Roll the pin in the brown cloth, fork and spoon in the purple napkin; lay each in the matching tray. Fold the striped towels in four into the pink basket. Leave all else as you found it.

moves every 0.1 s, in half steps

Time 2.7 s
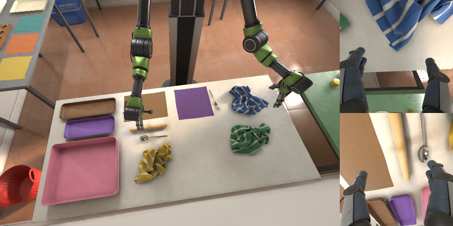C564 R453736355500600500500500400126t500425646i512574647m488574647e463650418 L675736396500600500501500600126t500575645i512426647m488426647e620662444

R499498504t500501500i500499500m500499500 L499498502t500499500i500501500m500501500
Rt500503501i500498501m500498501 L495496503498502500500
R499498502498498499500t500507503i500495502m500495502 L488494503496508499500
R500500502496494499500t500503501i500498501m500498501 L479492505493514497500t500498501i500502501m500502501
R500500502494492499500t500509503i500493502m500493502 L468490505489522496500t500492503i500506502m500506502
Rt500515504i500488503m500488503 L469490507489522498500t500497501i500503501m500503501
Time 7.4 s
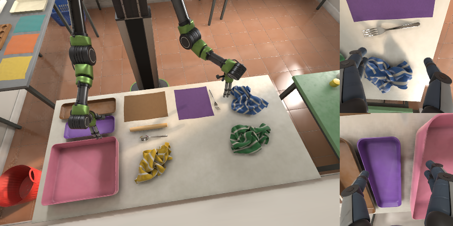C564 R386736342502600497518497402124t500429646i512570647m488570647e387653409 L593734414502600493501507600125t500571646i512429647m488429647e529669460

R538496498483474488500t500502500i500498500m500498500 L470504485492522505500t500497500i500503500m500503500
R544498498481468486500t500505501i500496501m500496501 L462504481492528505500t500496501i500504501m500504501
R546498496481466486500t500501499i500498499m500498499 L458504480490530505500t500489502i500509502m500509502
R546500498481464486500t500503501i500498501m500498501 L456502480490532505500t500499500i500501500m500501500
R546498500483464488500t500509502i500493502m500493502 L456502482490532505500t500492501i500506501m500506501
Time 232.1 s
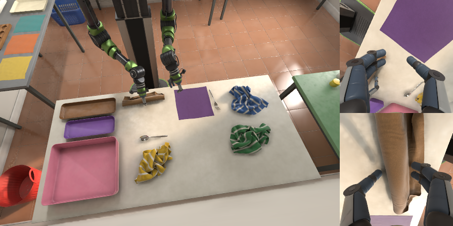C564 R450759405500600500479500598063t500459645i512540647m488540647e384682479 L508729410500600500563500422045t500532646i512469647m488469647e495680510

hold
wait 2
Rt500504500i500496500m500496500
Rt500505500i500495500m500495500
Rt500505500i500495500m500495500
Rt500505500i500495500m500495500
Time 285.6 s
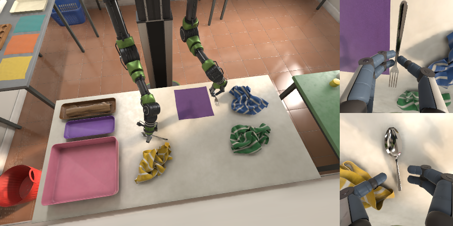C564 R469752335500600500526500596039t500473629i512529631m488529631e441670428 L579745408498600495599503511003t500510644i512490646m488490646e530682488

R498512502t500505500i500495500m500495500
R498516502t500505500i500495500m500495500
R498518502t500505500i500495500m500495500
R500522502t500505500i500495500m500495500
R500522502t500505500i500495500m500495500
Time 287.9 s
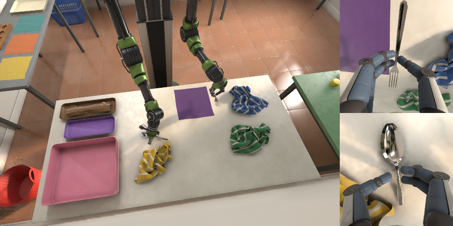C564 R469763335492599507527495596016t500483629i512516631m488516631e448659414 L579745408498600495599503511003t500510644i512490646m488490646e530682488

hold
hold
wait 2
Rt500501500i500498500m500498500
Ri500499500m500499500
Li500504499m500506498
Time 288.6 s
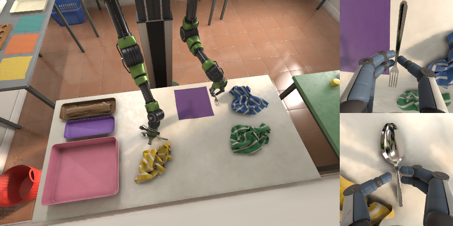C564 R469763335490599509527494596015t500483629i512515631m488515631e450656411 L579745408498600495599503511003t500510644i512490646m488490646e530682488

Ri500499500m500499500
Rt500502499i500498499m500498499
Rt500501500i500499500m500499500
Rt500502499i500499499m500499499
R498498504t500500501i500500501m500500501
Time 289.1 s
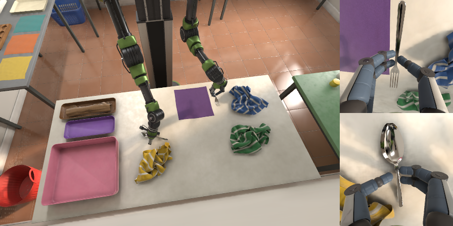C564 R469763335490599509527494596012t500485629i512514630m488514630e450656411 L579745408498600495599503511003t500510644i512490646m488491646e530682488

Rt500501500i500499500m500499500
hold
Ri500499500m500499500
Rt500501500
Rt500502499i500499499m500499499
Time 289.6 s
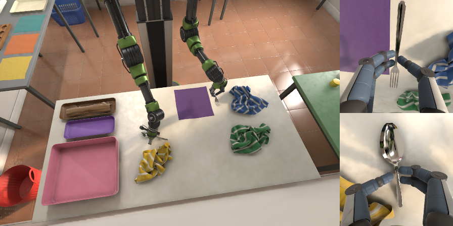C564 R469763335490599509527494596010t500486629i512513630m488513630e450656411 L579745408498600495599503511003t500510644i512490646m488491646e530682488

Rm500499499
Rt500500501i500499500m500499500
Ri500500501
Rm500500501
hold
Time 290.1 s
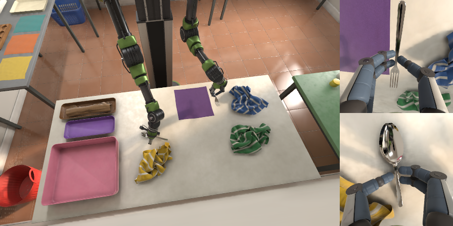C564 R469763335490599509527494596009t500486630i512513631m488512631e450656411 L579745408498600495599503511003t500510644i512490646m488491646e530682488

hold
hold
R498496502t500501499i500499499
Rt500503498i500498499m500498499
Rt500505500i500495500m500495500
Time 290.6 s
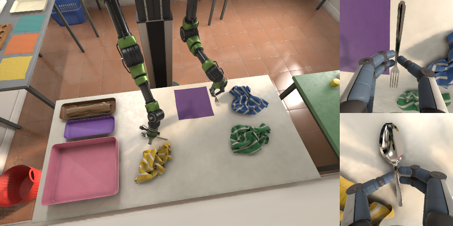C564 R469763335490599509527494596007t500488629i512512630m488512630e450656411 L579745408498600495599503511003t500510644i512490646m488491646e530682488

hold
Rt500504500i500496500m500498500
R498496504t500501499i500500499
Rt500503497i500499498m500498498
Ri500498498m500497498
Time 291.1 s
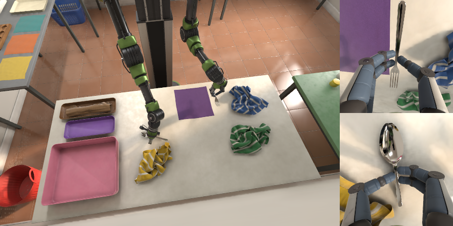C564 R469763335490599509527494596003t500490629i512510630m488510631e449656411 L579745408498600495599503511003t500510644i512490646m488491646e530682488

Ri500497499
hold
hold
R498492502t500503498m500496498
R498486502
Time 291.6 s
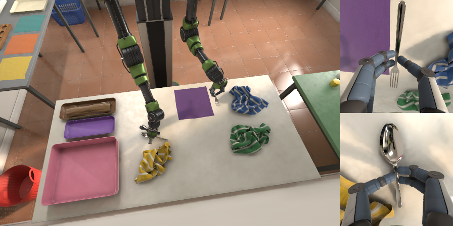C564 R469762335490599509527494596002t500490629i512510631m488510630e449657412 L580745408498600495599503511003t500510644i512490646m488491646e530682488

R498482502i500497498
R498480504
R496482504
R498482504
R498482504
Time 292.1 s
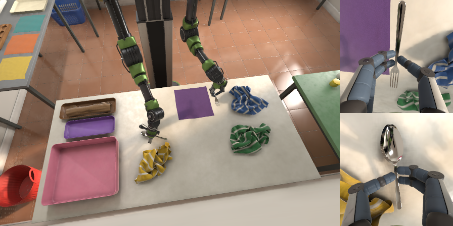C564 R469759335490599509527494596002t500490629i512509630m488509630e447661416 L579745408498600495599503511003t500510644i512490646m488491646e530682488

R498482502
R498486504
hold
hold
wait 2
L492498501500504500500
